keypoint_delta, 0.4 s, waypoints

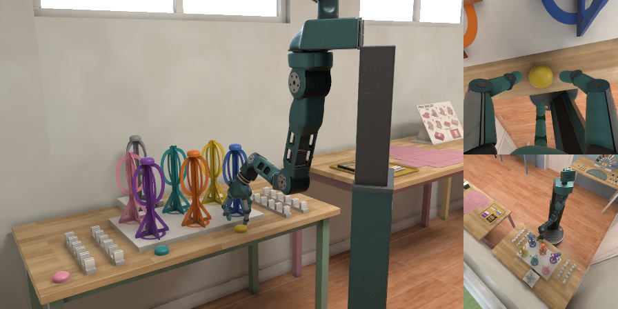R 19 639 1648, 0 100 0, 99 0 -13, 72, tips 0 -44 152, 39 22 152, -39 22 152. Base. Camera 1416, -1 22 98, 100 2 0

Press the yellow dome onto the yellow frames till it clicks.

R500528500518500498481500502t500511500i491495500m510494500 B500500500
